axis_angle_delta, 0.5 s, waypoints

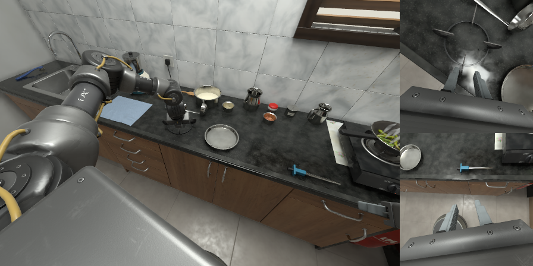R 469 -267 275, 46 21 -86, 43 -90 0, 39. L 592 466 97, 34 25 -91, 58 -81 -1, 34. Base. Head 32 47. Camera 118 42 696, 59 36 -73, 53 -85 0

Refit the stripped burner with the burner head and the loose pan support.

right position: 0.0 0.0 0.0
left position: 1.0 1.6 -3.5; rotation: -0.06 -0.07 -1.00 1.5; gripper: 2.6
base: 0.0 0.0 0.0
head: -0.1 0.0
